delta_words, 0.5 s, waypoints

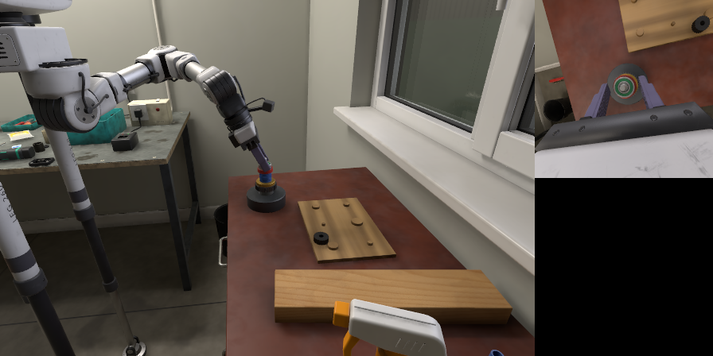R -17 322 773, 45 89 4, 9 0 -100, 51. Base. Camera 450, -1 43 90, 100 3 0

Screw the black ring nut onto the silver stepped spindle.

R right 4 up 19 near 7 close 1 B499500500
